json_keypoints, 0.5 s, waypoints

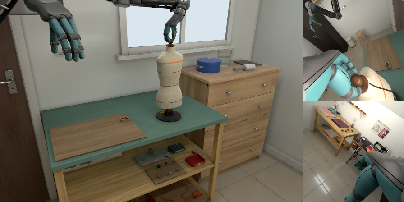R 456 -232 553, 2 7 -100, 97 -25 0, 96, tips 15 -12 123, 21 106 124, 4 106 125, -13 107 122. L 394 590 486, 0 1 -100, 19 98 1, 35, tips 15 -22 124, 23 -71 125, 6 -73 125, -10 -41 58. Base. Camera 896 -635 649, -42 82 -38, 89 45 -1
{"right": {"points": [453.1, -240.5, 672.6, 399.5, -217.6, 552.8, 511.6, -247.2, 553.1], "thumb": [14.9, -12.0, 123.1], "index": [21.1, 105.6, 124.2], "middle": [4.0, 106.3, 125.3], "ring": [-12.5, 106.7, 121.6]}, "left": {"points": [393.5, 589.4, 606.0, 399.0, 617.5, 486.2, 388.6, 563.5, 485.7], "thumb": [15.4, -21.9, 124.0], "index": [23.4, -70.9, 124.7], "middle": [5.5, -72.9, 125.4], "ring": [-10.0, -41.0, 58.5]}, "base": [0.0, 0.0, 0.000]}

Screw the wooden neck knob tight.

{"left": {"points": [393.5, 589.7, 607.2, 385.1, 617.3, 487.3, 402.1, 563.0, 487.1], "thumb": [15.4, -21.3, 124.1], "index": [23.4, -72.6, 125.7], "middle": [6.5, -72.9, 125.4], "ring": [-10.0, -39.8, 65.6]}}
